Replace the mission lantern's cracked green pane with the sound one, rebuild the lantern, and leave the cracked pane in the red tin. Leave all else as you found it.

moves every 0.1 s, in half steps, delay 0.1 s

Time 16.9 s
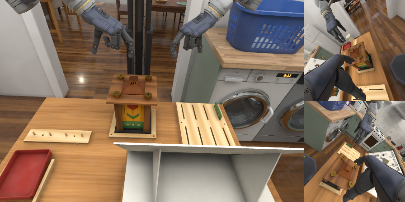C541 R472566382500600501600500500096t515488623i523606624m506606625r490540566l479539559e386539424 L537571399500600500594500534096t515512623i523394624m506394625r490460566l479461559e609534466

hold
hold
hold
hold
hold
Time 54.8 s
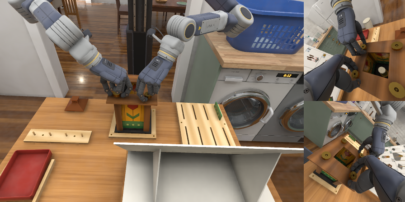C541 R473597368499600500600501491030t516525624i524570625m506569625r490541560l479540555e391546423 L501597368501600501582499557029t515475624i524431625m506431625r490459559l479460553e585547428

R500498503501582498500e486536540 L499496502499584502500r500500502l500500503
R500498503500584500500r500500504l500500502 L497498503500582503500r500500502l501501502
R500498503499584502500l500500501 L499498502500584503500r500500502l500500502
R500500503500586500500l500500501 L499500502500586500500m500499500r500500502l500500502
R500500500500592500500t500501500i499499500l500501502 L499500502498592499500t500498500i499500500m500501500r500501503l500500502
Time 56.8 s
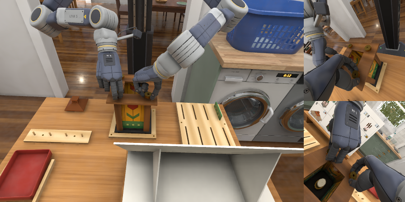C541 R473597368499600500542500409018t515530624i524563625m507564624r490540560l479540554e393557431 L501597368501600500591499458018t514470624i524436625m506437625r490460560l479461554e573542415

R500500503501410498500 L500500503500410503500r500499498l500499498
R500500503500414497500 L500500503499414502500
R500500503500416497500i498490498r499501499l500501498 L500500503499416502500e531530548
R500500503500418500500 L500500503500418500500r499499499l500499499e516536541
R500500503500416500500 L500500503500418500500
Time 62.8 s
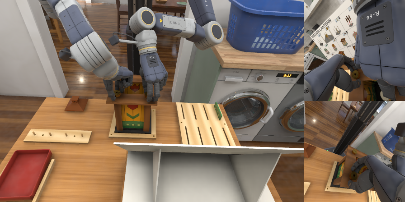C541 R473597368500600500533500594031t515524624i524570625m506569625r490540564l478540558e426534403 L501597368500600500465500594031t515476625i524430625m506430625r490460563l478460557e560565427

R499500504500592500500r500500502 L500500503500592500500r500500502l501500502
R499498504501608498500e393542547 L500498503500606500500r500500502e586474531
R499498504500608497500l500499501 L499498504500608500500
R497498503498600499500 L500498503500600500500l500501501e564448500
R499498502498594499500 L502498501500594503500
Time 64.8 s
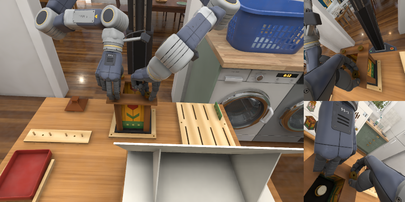C541 R473597368500600500511500401019t516530624i524565625m506564624r490540563l479539557e400561430 L501597368500600499572499431020t513470624i524435626m506435625r490460565l479461559e562538408

R499498502500398500500i499490498m500491497r500500497l501501498 L500500503500398500500t505478493r500500497l501499497
R499500502500406500500l501501498 L500498503500406500500i498510497m500510496r500500497l501500497e572530558
R499500502500410500500t501519494r500500497l500500498 L499498502499410502500l501500498
R499498502500414500500t501519494i498491497l500500498 L500498503499414502500r500500497l500500498
R499500502501416498500r500501497l500500498 L499500504499418502500
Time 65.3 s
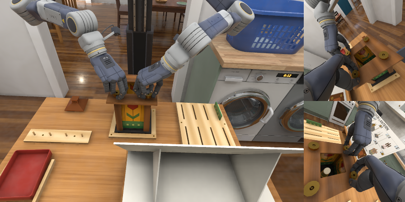C541 R473597368499600499585500447019t515530624i524564625m506564625r490540559l479540554e388547427 L501597368501600500599499514018t515469624i523435625m506436625r490460561l479461555e581547424

R499500502501416498500 L499500504499416502500r500499497l500500498e517534542
R499500502500414500500l500501498 L499500502500414500500
R499498502500412500500r499501498 L499500502500414500500r500499498l500499498
R500500503500412500500 L499500502500412500500
R500500503500410500500 L499500502500408500500
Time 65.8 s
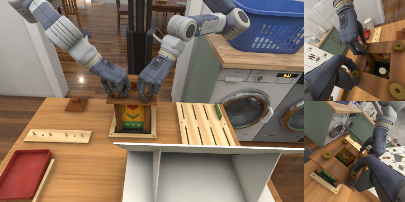C541 R473597368500600500597500526019t514530624i524564625m506564625r490541556l479541551e398543416 L501597368500600500558500582018t515470624i523436625m506436625r490459558l479460552e581556433

R500500503500402500500t501519494r500502499l500501499e590460436 L499500502500400500500r499499499l500499499
R500500503500394500500t501512497i499495499m500494498r500501500l500501500 L499500502500394500500t502487496i499506498m500506498r500499499
R500500503499390502500t500502500i500499500m500499500r500499500l500500501 L500500500500390497500t500498500i500501500m500501500r500500501l500501500
R500500503499424502500t500499500i500502500m500501500l500499501 L500500500500424497500t500501500i500498500m500499500r500501501l500501501
R500500503500510503500t500498500i500503500m500503500r500499500e494498501 L500500500500510497500t501501500i500497500m500497500e507494498
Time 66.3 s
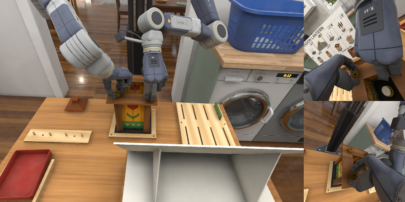C541 R473597368501600500540500592022t514528625i524564625m506565625r490541556l478541552e423534403 L501597368499600499472500596022t514472625i523436625m506436625r490459558l478460552e562566429

R497500503500582503500t500498499i500504500m500504500 L500500503500580497500t502502500i500495500m500496500
R496500505500606500500t500498499 L502500504500606497500t501503499i500496500m500496500r500500501l501500501e582470525
R497498503498608499500 L502500504501608498500m500497500r500501503l501500502
R499498502498602499500t500498500i500501500m500501500r500499502l501500502e415532558 L502500504501600498500m500498500r500500506l501501505
R500498500500594500500i500501500m500501500r500499506l501500503 L503502503500594500500r500500505
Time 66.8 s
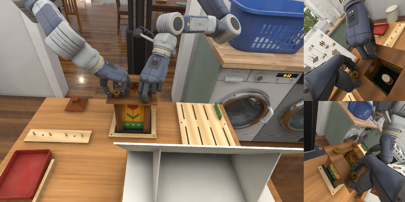C541 R473597368500600500596500527028t514525624i524568625m506569625r490541557l478541552e399542416 L500597368501600500557500582030t515476624i523431625m506431625r490460561l479460555e580557433

R500500500500590500500r500500505l501499503 L503500500502590501500r500500504
R500500503498588499500t501499500i500501500r500500503l501497503 L503498500502588501500l500500502
R502498504498586499500m500501500r500500502l501498503e474530546 L502498501500588500500r500500502l500500502
R500498503498584499500r500500502 L502498501500586500500
R500498503500582500500r500500502l500500502 L500498500502584501500
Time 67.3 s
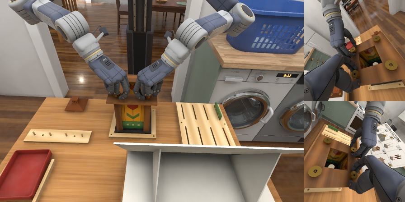C541 R473597368500600500584500446031t515524624i524569625m506570625r490540563l479538557e389549428 L501597368501600500599499513031t515476624i523430625m506431625r490460566l479461559e581547424

R500498503500584500500r500500502 L499498502502584501500
R500500503500588500500r500500502l500500501 L499498502500588500500
R502500501500596500500r500500502l500501501 L500498503500596500500e422460437
R500500500499606502500 L500500503500604500500
R499500502500610503500l500501501e589530469 L500498500500608500500
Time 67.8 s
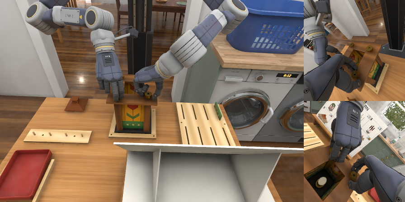C541 R473597368501600500511500401031t515524624i524569625m506570625r490540566l479539559e401562430 L501597368500600500572500431031t515476624i523430625m506430625r490460566l479461559e561539408

R497500503502604501500 L499498502500604500500
R499500504500568503500 L500498503498566499500
R501500506500526503500 L502498504498524499500
hold
hold
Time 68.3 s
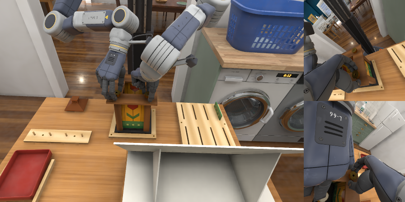C541 R473597368501600499460500408031t515524624i524569625m506570625r490540566l479539559e414564425 L501597368499600500529500404031t515476624i523430625m506430625r490460566l479461559e547533403

hold
hold
R500500500
hold
hold
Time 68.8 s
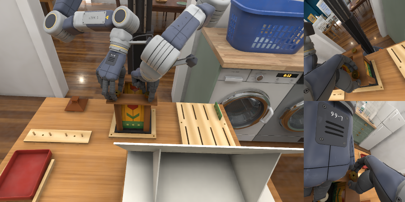C541 R473597368500600500461500408031t515524624i524569625m506570625r490540566l479539559e414564425 L501597368500600500529500404031t515476624i523430625m506430625r490460566l479461559e546533403

hold
R500496503500492500500t500503500i500496500m500496500 L500494503500492500500t500496500i500504500m500504500
R500492503500484500500 L500492503500484500500
R500494503500474500500i500496500m500496500e476492501 L500494503500474500500i500505500m500505500
R502496501500462500500t500503500i500496500m500496500 L500498503500462500500t500497500i500505500m500504500e537506509
R500498500500434500500i500496500m500496500 L500500503500434500500i501500500m500500501
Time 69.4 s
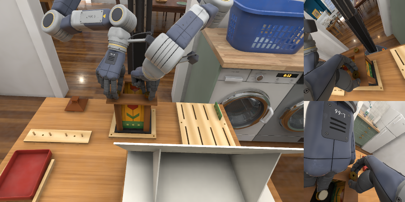C541 R473596368500600500476500403024t515526624i524566625m506566625r490540566l479539559e408563426 L501596368500600500544500410023t515473624i524434625m506435625r490460566l479461559e553535404

R499500502500406500500t500498500i500499500m500499500e423480528 L502500504500406500500i500502499m500502499
R499498504500398500500t500506499i499498499m500498499r500500499l500500499 L502498504499398502500t501490497i499505498m500506497r500500498l500499498
R499498504500398500500t501515496i499495498m500495498r500500497l500500497 L500498503499400502500t502483495i498509498m500510496r500500497l501500497e586536559
R500500503500404497500t502520494i499490497m500492496l501500497 L500496500499404502500t502481494i498509497m499510496l501499497
R500498503500412497500m500491496r500500497 L500496503499412502500t502481494i498510497m499511496r500500497l501499498
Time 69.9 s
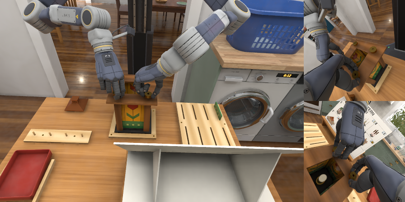C541 R473596368499600500559501420020t516529624i524564625m506564625r490540564l478539558e390553430 L501596368501600500597499476019t515470624i524436625m507436625r490460564l479461557e576544418

R499498502501416498500t501518495i498489497m500490497r500500497l501501498 L502498501499416502500r500500497l500500498e545518546
R502498501501418498500l500500498 L500498500500416500500i499510497l500500498
R502498501498418499500r500500497l500500498 L502496501500416500500r500500497l500500498
R500498503498416499500t500518494r500500497l500500498 L502498501499418502500
R500498503500416500500 L500498503499418502500r500499497l500499498
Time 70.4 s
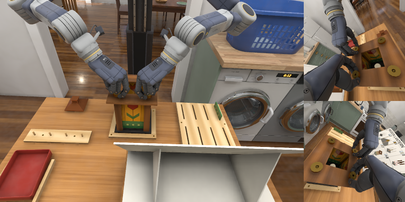C541 R473596368500600500599500487019t516529624i523563625m506563625r490540560l479540554e393546421 L501596368501600500584500554018t516470624i524437625m506437625r490460560l479460554e585549429

R499500502500412500500i499490497r500501498l500501498e561472444 L500500503500412500500
R499500502500406500500 L499500502500406500500
R500498503500416500500 L500498500500416500500r500499499l500499499
R500496503500444500500m499491496r499501499l500501499 L502496501500442500500
R500494503500466500500 L500494503498464499500
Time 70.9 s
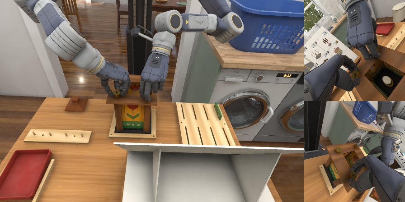C541 R473596368500600500578500562019t516530624i524563625m506563625r490541558l478541552e410539409 L501596368499600500521500598018t516470624i524437625m506437625r490459557l478459552e575560431

R500494503500474500500 L499494502500472497500t500481494m500509496r499499499l500500499
R500494503499480502500r500501499e523480485 L500496503501478498500
R499496502499490502500
hold
hold
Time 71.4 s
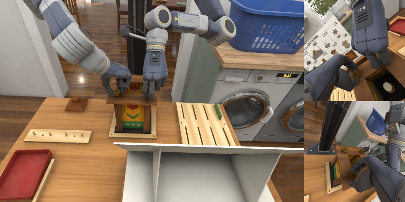C541 R473595368500600500566500575018t516530624i524563625m505563625r490542556l478542551e414536406 L501595368500600500502500600018t516470624i524437625m506437625r490458556l478458551e571561429

R500500503500500500500
hold
R500490503 L500490503
R497470503 L500470503e503484484
R493462505500506500500 L505462504500506500500
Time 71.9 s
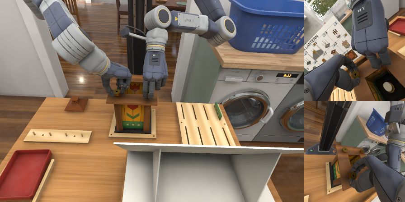C541 R473594368500600500566500575018t516530624i524563625m505563625r490542556l478542551e413535406 L501594368500600500502500600018t516470624i524437625m506437625r490458556l478458551e572560428

R485474509500518500500 L513474506500516500500
R477488510500526500500 L524488509500526500500
R472496513500532500500 L528496513500532500500
R469498513500536500500 L530498514500536500500
R469500513500536500500 L531500512500536500500e546484532
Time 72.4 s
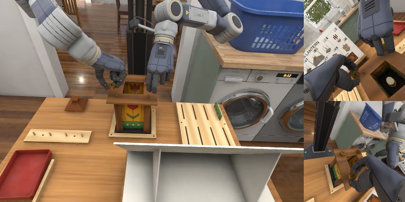C541 R468589370500600500581500559018t516530624i524563625m505563625r490542556l478542551e401538412 L506589370500600500524500597018t516470624i524437625m506437625r490458556l478458551e581558434

R468500511500536500500 L532498511500536500500
R468500511500536500500e454512538 L531498512500536500500
R470500512500536500500e456510539 L530500511500536500500
R469500513500536500500e459512541 L531500512500536500500
R469500513500536500500e462514544 L531500512500536500500
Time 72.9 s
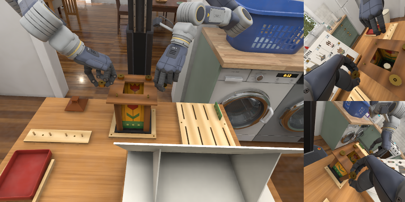C541 R459589372500600500596500528018t516530624i524563625m505563625r490542556l478542551e387542424 L515589372500600500556500583018t516470624i524437625m506437625r490458556l478458551e592552442

R467498512500536500500e465514544 L531500512500536500500
R467500512500534500500e468514546 L532500511500536500500
R470500512500534500500e471512546 L532498511500536500500
R470500512500536500500e474510546 L531500512500536500500
R470500512500536500500e475510547 L531502512500536500500
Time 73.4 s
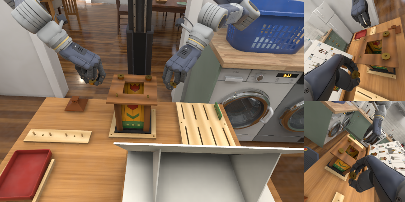C541 R450590375500600500600500493018t516530624i524563625m505563625r490542556l478542551e378545437 L524589375500600499581500559018t516470624i524437625m506437625r490458556l478458551e598547446

R472508513500532500500e481514546 L528508513500534500500
R477522515500528500500e489518542 L520522513500528500500
R489542517500520500500e497526539 L512542517500522500500
R498564519500512500500e506534533 L502564520500514500500
R508582522500506500500t499518495r500501499e515538530 L494582521
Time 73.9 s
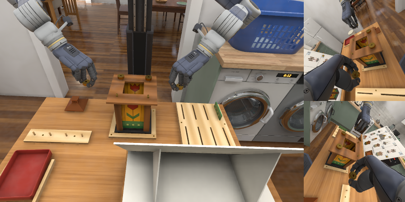C541 R445597379500600500595500467018t516530624i524563625m505563625r490542556l478542551e376552449 L530597379500600499594500535018t516470624i524437625m506437625r490458556l478458551e598550450

R512592523e521540528 L488594524500502500500
R514598524e526542526 L486598524
R516600525e527540524 L484600523
R512598523t502518494e528536520 L485598522
R511596519e530534514 L489596520
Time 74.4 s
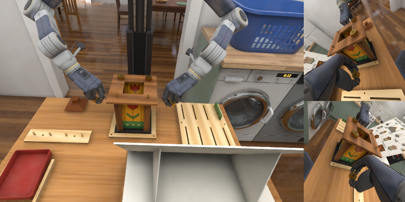C541 R448624385500600500594500466018t514529624i524562625m505563625r490543556l478542551e383563456 L526624385500600500594500534018t516470624i524437625m506437625r490458556l478458551e591562456

R507586513e529530508 L493586515
R504566508e524520502 L497564507
R500540503 L500540503
R499516502 L499516502
hold
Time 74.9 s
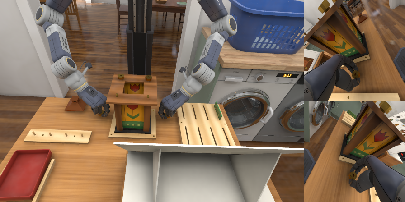C541 R450643387500600500594500466018t514529624i524562625m505563625r490543556l478542551e389568457 L525642387500600500594500534018t516470624i524437625m506437625r490458556l478458551e585567457

L500498503
hold
Lt499481493
hold
R500496500t503519494i498491497
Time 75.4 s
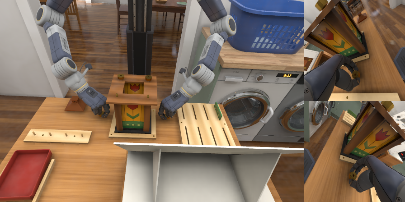C541 R449643387500600500594500466018t514529624i524562625m505563625r490543556l478542551e389568457 L525642387500600500594500534018t515470624i524437625m506437625r490458556l478458551e585567457

hold
Lt502481494
hold
hold
R500504503 L499504502
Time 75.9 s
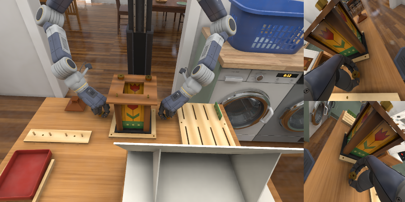C541 R449642387500600500594500466018t515529624i524563625m505563625r490543556l478542551e389568457 L525642387500600500594500534018t514470623i524437625m506436625r490458556l478458551e585567457

R500510503 L500510500
R502512501 L500512500
R502512501t501514496i499493498m500493497 L500510503t502486496i498507498m500508497
Rt500505499i500498499m500498499 L500506503t501495499i499502499m500503499
Rt500499500i500501500m500501500 Lt500501500i500499500m500499500
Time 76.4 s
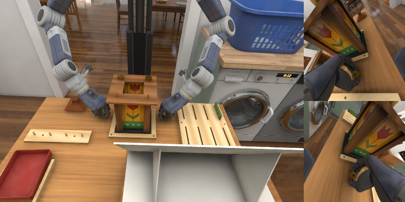C541 R450645387500600500594500466019t515529624i524563625m505563625r490543556l478542551e390569457 L525645387500600500594500534019t514471623i523437625m506436625r490458556l478458551e584568457

Rt500498500i500502500m500502500 Lt499502500i501498500m500498500
Rt500497500i500503500m500503500 Lt499503500i501497500m500496500
Rt500496500i500504500m500504500 Lt500503500i500496500m500496500
Ri500504500m500505500r500498504l501498502
Ri500503500m501504500r500499504l501498503 Li500497500m500498500r500500503l500501504
